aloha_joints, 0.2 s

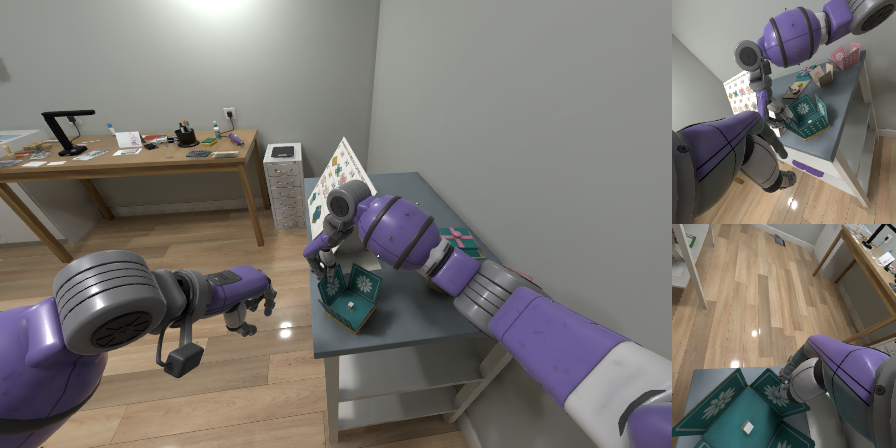R joints 76 29 -43 82 57 -87 -10, 553 -145 80, -26 -18 -95, 67 67 -32, 0, tips 15 41 125, 21 55 126, 4 52 125, -13 49 121. L joints 73 38 -52 128 51 -75 21, 434 14 168, 6 -7 -100, -62 78 -9, 11, tips 15 -28 124, 15 -65 126, 7 -43 74, -10 -40 66. Torso joints 426. Base. Camera 170 -29 542, 76 -27 -60, -34 -94 0
[1.274, 0.659, -0.914, 2.226, 0.897, -1.313, 0.361, 0.11, 0.015, -0.028, 0.124, 0.015, -0.065, 0.126, 0.007, -0.043, 0.074, -0.010, -0.040, 0.066, 1.320, 0.501, -0.749, 1.433, 0.990, -1.524, -0.171, 0.00, 0.015, 0.041, 0.125, 0.021, 0.055, 0.126, 0.004, 0.052, 0.125, -0.013, 0.049, 0.121, 0.426, 0.000, 0.000, 0.000]

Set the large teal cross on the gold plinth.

[1.275, 0.659, -0.914, 2.226, 0.897, -1.313, 0.360, 0.11, 0.015, -0.028, 0.124, 0.015, -0.065, 0.125, 0.007, -0.043, 0.074, -0.010, -0.040, 0.065, 1.320, 0.501, -0.749, 1.431, 0.990, -1.524, -0.172, 0.01, 0.016, 0.040, 0.125, 0.021, 0.057, 0.126, 0.004, 0.055, 0.125, -0.013, 0.051, 0.121, 0.426, 0.000, 0.000, 0.000]
